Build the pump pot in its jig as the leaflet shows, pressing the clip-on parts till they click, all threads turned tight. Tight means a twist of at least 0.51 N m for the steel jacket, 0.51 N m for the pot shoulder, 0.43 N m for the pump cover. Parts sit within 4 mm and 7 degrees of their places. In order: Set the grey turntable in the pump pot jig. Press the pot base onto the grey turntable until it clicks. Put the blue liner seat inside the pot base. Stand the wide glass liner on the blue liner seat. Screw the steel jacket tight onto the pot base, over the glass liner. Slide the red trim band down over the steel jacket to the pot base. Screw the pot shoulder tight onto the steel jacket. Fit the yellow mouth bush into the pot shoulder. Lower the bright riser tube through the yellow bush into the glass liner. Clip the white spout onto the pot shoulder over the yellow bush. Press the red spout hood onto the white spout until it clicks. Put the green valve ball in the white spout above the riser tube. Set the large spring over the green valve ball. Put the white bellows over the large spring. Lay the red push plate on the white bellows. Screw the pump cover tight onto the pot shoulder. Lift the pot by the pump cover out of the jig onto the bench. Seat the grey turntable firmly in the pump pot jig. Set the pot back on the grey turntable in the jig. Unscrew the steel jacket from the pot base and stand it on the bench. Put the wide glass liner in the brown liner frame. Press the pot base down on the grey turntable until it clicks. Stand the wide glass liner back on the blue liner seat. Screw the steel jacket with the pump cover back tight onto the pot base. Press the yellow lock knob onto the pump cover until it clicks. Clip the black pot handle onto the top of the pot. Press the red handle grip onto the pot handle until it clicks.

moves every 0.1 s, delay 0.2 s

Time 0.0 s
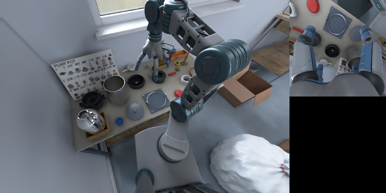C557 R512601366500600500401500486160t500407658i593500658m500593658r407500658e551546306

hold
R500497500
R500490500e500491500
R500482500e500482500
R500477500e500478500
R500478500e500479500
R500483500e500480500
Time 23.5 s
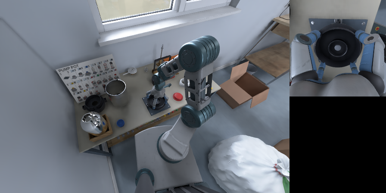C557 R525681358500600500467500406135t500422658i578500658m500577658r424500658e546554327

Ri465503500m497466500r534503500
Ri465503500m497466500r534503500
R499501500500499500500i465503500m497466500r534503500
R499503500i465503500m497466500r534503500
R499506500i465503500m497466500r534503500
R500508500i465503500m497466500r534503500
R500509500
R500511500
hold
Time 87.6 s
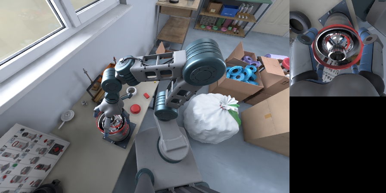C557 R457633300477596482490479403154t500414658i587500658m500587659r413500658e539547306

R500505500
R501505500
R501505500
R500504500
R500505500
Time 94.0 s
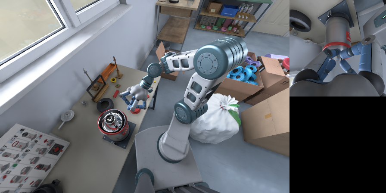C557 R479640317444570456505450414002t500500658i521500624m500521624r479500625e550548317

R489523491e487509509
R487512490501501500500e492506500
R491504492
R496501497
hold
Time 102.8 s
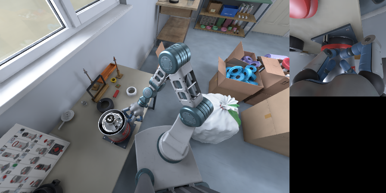C557 R472677312444571456504450413002t500500658i521500624m500521624r479500625e530566337

hold
hold
R502498501
R504496503
R507495505
R508495507
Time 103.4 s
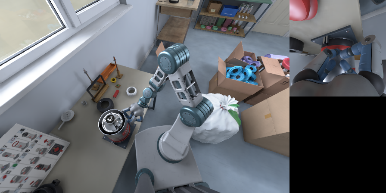C557 R473677312444571457504450413002t500500658i521500624m500521624r479500625e531566337

R506497505
hold
hold
hold
R505490503500500499500
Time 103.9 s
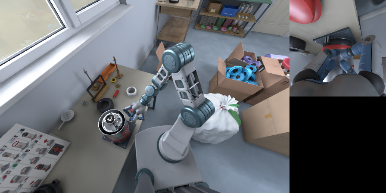C557 R476676314444571457504450413002t500500658i521500624m500521624r479500625e534565337

R509479507501500498500
R509467507504500495500
R506459504506500492500
R501454500508499490500
R498452499509499488500
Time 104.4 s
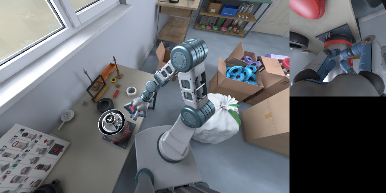C557 R479663317449576461501455411002t500500658i521500624m500521624r479500625e543554325

R495452497510500486500
R494453496511500485500
R493453495510500486500
R493454495509500488500
R493459495507499491500
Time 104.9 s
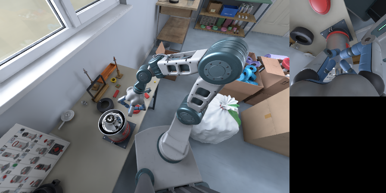C557 R478638316469592476492473404002t500500658i521500624m500521624r479500625e555546305

R493465495505499493500
R495473496
R496481497
R498490498500500499500
hold
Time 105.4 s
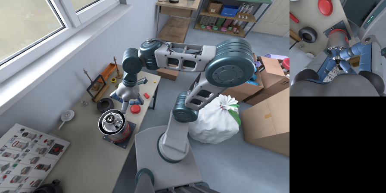C557 R476621315479596484490481402002t500500658i521500624m500521624r479500625e556546305

hold
R500500500
Ri500500501m500500501
Rt500486505i507500511m500506511r493500511
Rt500458510i528500529m500528529r472500529
Rt500427506i556500534m500555534r444500534
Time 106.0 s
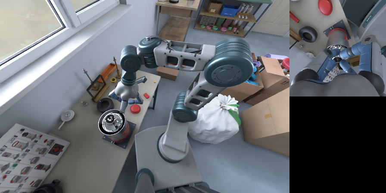C557 R475620314480597484490482402005t500498659i522500627m500522626r478500626e555546305

Rt500424496i565500523m500565523r435500523
hold
Rt500473491i527500498m500527498r473500498
hold
Rr496500499
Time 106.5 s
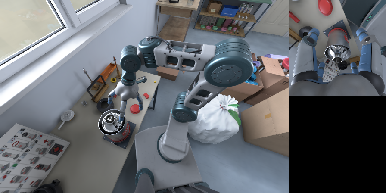C557 R475620314480597484490482402160t500411659i590500659m500590659r410500659e555546305

B499500500
Rt500499500 B492500500
Rm500501500 B479500500
B465500500
B453500500
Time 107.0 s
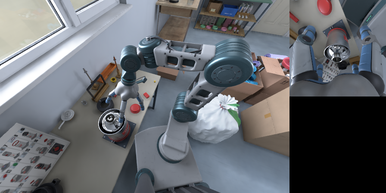C557 R476620314480597484490481402160t500406657i593500658m500593658r406500658e555546304

R500499499 B446500500
B444500500
B446500500
B452500500
B461500500
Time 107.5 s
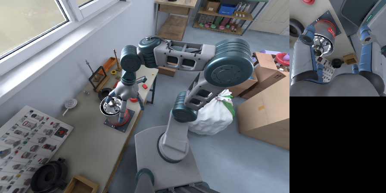C557 R475620314480597484490482402160t500406658i593500658m500594658r406500658e555546305

B475500500
B490500501
B498500509
B500500524
B500500542
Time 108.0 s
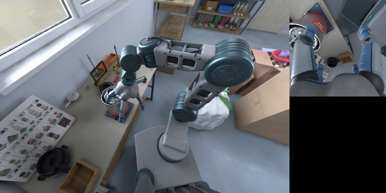C557 R475620314479597484490482402160t500406658i593500658m500594658r406500658e555546305

R499500499 B501500556
R499500500500499500500 B501500563
B500500565
R500500499 B500500563
B500500556
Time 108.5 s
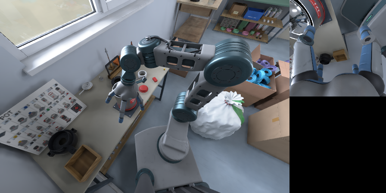C557 R475620314480597484490481402160t500406658i593500658m500594658r406500658e555546305

B500500543
B500500527
B501500511
R501500501500501500500 B509500501
B520500498
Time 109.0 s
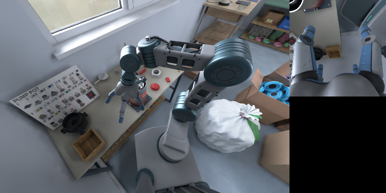C557 R475620314480597484490482402160t500406658i593500658m500594658r406500658e555546305

B525500499
B520500500
hold
hold
hold
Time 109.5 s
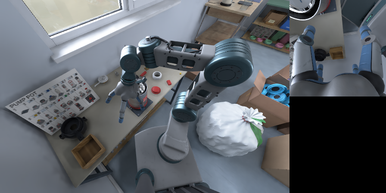C557 R475620314480597484490481402160t500406658i593500658m500594658r406500658e555546304

R500500501
hold
hold
R487504498500502499500t500504500i497500500m500496500r504500500
R473510497499507498500t500512500i488500500m500488500r512500500
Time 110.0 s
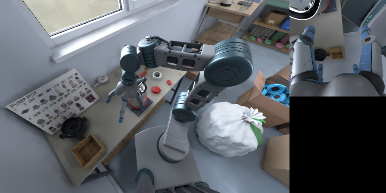C557 R475620314480597484490482402160t500406658i593500658m500594658r406500658e555546305

R460515495497518496500
R455516495496528494500t500504500i497500500m500497500r503500500
R454516495496536493500t500503501i495500501m500494501r506500501
R453516494496541492500t500502500i498500500m500497500r503500500
R454516494496542492500t500504501i495500501m500495501r505500501
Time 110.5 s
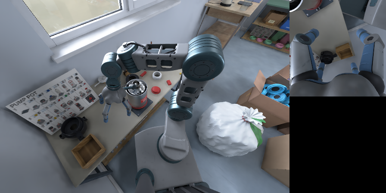C557 R455628312483598486452479415149t500416658i584500658m500584658r416500658e535546311

R455517495496542493500t500507501i490500502m500490502r510500502
R455517495496542493500t500500499i500500499m500500499r500500499
R455516494497542494500t500501500i499500500m500498500r502500500
R455517494498542494500t500497499i504500498m500505498r495500498
R456517494498543494500
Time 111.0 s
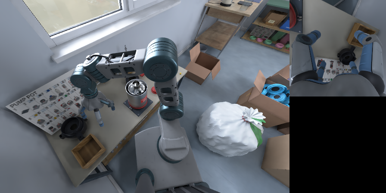C557 R431636309489599490404486477137t500421658i578500659m500577659r423500659e507551312

R456517495499543495500m500503499r497500499
R455517495499542495500
R455517494499542496500
R456518495500543496500
R456518495501543496500e454525489
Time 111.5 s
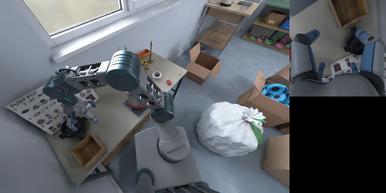C557 R407646306494600494416498554142t500420658i580500658m500580658r420500658e480559308

R456518495501542496500
R456520495502541497500
R456521494502539498500
R460520495502529499500
R467519497501518500500
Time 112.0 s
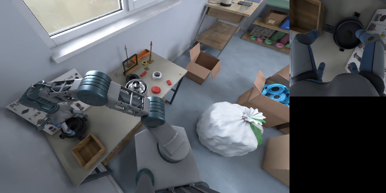C557 R384656304500600499478501597142t500420658i580500658m500580658r420500658e454575301

R478519498501509501500
R488517499
R495510500
hold
hold
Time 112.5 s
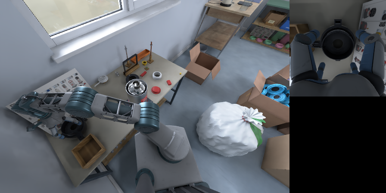C557 R373666303501600500495500600142t500420658i580500658m500580658r420500658e443586297

R500499500
R500501501
R501508501
R503515502
R503519501
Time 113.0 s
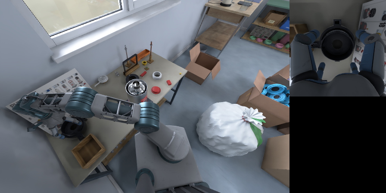C557 R373667303500600500495500600142t500420658i580500658m500580658r420500658e443586297

R501520501
R501518500
R500513500
R500507500
R500502500
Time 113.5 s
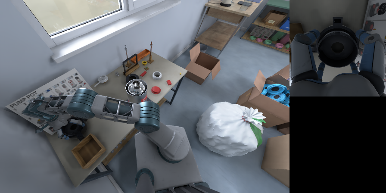C557 R374676303500600500495500600142t500420658i580500658m500580658r420500658e442589298

hold
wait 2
Rt500505500i495500500m500495500r505500500
Rt500511500i489500500m500489500r511500500
Ri489500500m500489500r511500500
Rt500510500i489500500m500489500r511500500
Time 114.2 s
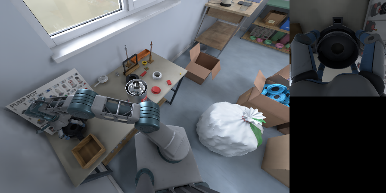C557 R374677303500600500495500600133t500424658i576500658m500577658r423500658e442589298

Rt500510500i489500500m500489500r511500500
Rt500505500i492500500
Rt500514499i477500499m500477499r523500499
Rt500525498i462500495m500461495r539500495
Rt500527497i459500494m500458494r542500494
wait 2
R502486501
R505472502500498500500
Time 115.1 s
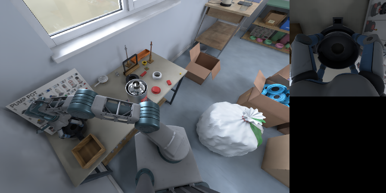C557 R374677303500600500495500600115t500433657i566500658m500567658r433500658e442589298

R514462506500492500500
R524459510500484500500e526473512
R531459515499475500500e532470516
R535462517499468499500e534470515
R536465517500464499500e535472514
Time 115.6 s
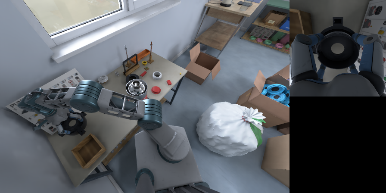C557 R383658307499600500472500596115t500433657i566500658m500567658r433500658e453576302

R538467517500463499500e536474513
R540468518500462499500e538477513
R540470518500462499500
R540470519500462499500
R541471519500462499500
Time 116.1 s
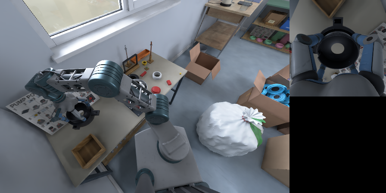C557 R403641317499600500417499556115t500433657i566500658m500567658r433500658e474563309

R541472519500461499500
R541472519500461499500
R542473519500462499500
R542473519500462499500
R542474519500462499500
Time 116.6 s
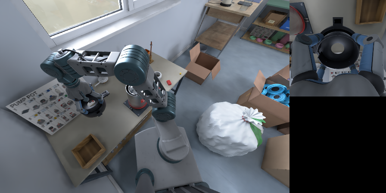C557 R425626327499600500401499488115t500433657i566500658m500567658r433500658e496553313

R542474519500462499500
R542475520500462499500
R543475520500462499500
R543476520500462499500
R543478520500462500500
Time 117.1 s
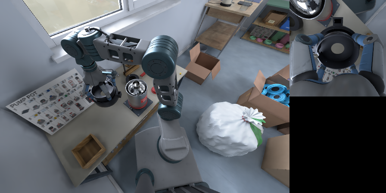C557 R447613337500600500433499426115t500433657i566500658m500567658r433500658e517549315

R544481520500465500500
R545483521500468499500
R541490519500476499500
R535498517500485500500
R524507512500492500500
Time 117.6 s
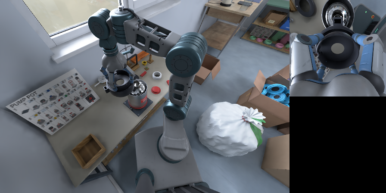C557 R471604347500600500488500401115t500433657i566500658m500567658r433500658e533547314

R514513506
R505510502
R501502500501500499500
R500499500
hold
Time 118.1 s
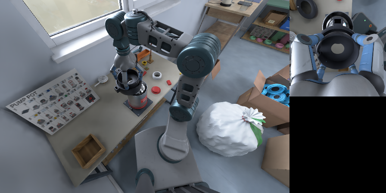C557 R478608351500600499496499400115t500433657i566500658m500567658r433500658e539547314

hold
R508500507
R516500514
R521502518
R521507517
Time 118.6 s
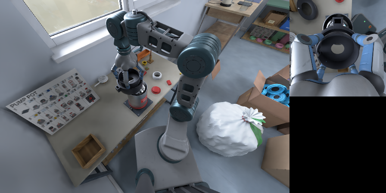C557 R481608354501600500496500400115t500433657i566500658m500567658r433500658e541547314

R513516511
R505523505
R500522501
R500516500
R501508500501500501500
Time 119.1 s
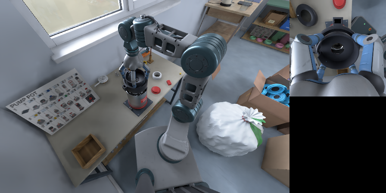C557 R487617359501600499496499400115t500433657i566500658m500567658r433500658e543547314

R500502499
hold
hold
R500500500
R500502500
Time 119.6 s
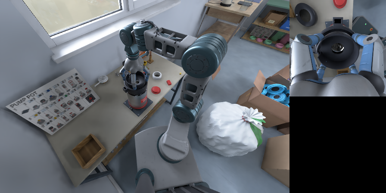C557 R487619359500600500496500400115t500433657i566500658m500567658r433500658e543547314

R500503500
R500504500
R500504500
R500503500
R500503500
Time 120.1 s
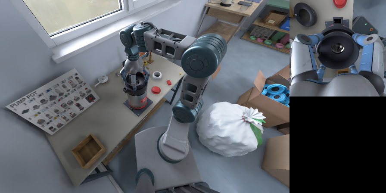C557 R487621359500600500496500400115t500433657i566500658m500567658r433500658e543547314

R500504500
R500504501
R500499500
R500499500
hold
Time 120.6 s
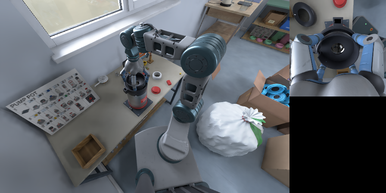C557 R487622359500600500496500400115t500433657i566500658m500567658r433500658e543547314

hold
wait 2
R500500500501506500500
R500501500501526500500
R500501501500545500500
R500501501500553500500
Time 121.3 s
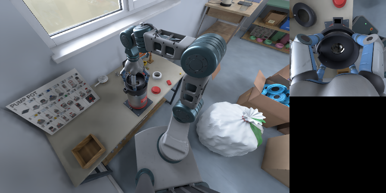C557 R487622359500600500488500401115t500433657i566500658m500567658r433500658e543547314

R500501500501554500500
R500501500501553500500
R500501501500553500500
R500501501500553500500
R500501500501553500500
